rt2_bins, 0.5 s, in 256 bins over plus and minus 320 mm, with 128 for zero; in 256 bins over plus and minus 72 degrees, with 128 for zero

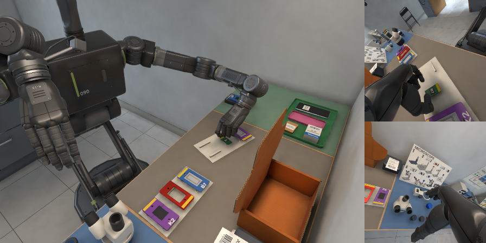R 508 -206 1104, 0 0 -100, 99 -17 0, 96, tips 15 -12 123, 21 106 124, 4 106 125, -13 107 122, -28 104 102. L 527 333 826, 0 0 -100, 9 100 0, 19, tips 17 -23 107, 17 -71 108, 6 -44 74, -10 -40 66, -22 -39 60. Base. Camera 948 -251 1438, -61 51 -61, 65 76 -2

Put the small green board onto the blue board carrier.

0 128 128 128 128 128 128 0 128 128 128 128 128 128 128 128 128 128 128 128 128 128 128 128 128 119 128 128 128 204 128 128 128 128 128 128 128 128 128 128 128 128 128 128 128 128 128 128
